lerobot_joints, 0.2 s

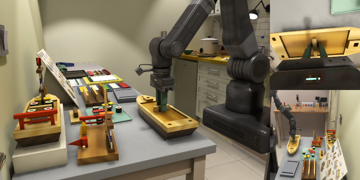R joints -88 29 110 0 40 4, 138 361 68, 0 0 -100, 100 -10 0, 27. Torso joints 479. Base. Camera -535 784 337, 88 -41 -25, -43 -90 -3
{"j1.pos": -88.0, "j2.pos": 29.4, "j3.pos": 110.4, "j4.pos": -0.1, "j5.pos": 40.1, "j6.pos": 3.7, "grip.pos": 24, "t1.pos": 479.4, "forward.pos": 0.0, "left.pos": 0.0, "turn_left.pos": 0.0}

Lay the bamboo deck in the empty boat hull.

{"j1.pos": -88.0, "j2.pos": 29.0, "j3.pos": 110.3, "j4.pos": -0.1, "j5.pos": 40.5, "j6.pos": 3.7, "grip.pos": 24, "t1.pos": 479.5, "forward.pos": -0.2, "left.pos": 0.0, "turn_left.pos": 0.0}
